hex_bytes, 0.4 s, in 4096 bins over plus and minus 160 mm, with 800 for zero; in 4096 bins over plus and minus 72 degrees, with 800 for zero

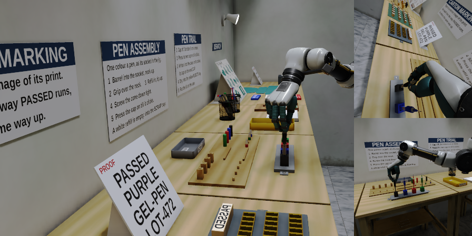R 312 265 1083, 0 100 0, -75 0 -66, 1, tips 14 39 124, 24 56 125, 6 54 125, -10 40 60, -21 39 54. Base. Camera 394, -1 20 98, 100 5 0

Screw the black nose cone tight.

7FE7FB80980D803CFBFFF80080080080080080080080080080180B7EF7FC80C7F2800800800
